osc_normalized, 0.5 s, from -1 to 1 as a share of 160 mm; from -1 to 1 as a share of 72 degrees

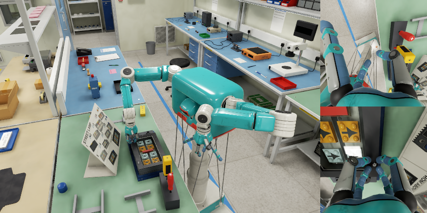R 438 -175 80, 0 0 -100, 50 -87 0, 21, tips 0 -17 123, 17 0 123, 0 17 123, -17 0 123. L 302 337 311, -1 0 -100, 94 34 -1, 22, tips 0 18 123, 95 0 110, 0 -18 124, -96 0 108. Base. Camera 871 940 1071, -43 -73 -53, -86 52 -3

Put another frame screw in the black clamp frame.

[0.002, 0.001, 0.085, 0.000, 0.000, 0.000, 0.65, 0.000, 0.000, 0.000, 0.000, 0.000, 0.000, 0.000, 0.000, 0.000, -0.007, 0.000, -0.001, 0.000, 0.000, 0.000, 0.000, 0.000, 0.000, 0.65, 0.000, 0.000, 0.000, 0.000, 0.000, 0.000, 0.000, 0.000, 0.000, 0.000, 0.000, 0.000, 0.000, 0.000, 0.000]
